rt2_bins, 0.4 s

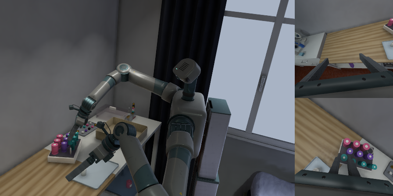R 730 -46 176, 41 12 -90, 28 -96 0, 25. L 469 491 370, 67 11 -73, -8 -97 -22, 128. Base. Camera 139 1345 1059, 9 -93 -36, -99 -14 10

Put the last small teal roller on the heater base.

0 126 129 87 128 128 128 254 128 128 128 128 128 128 0 128 128 128
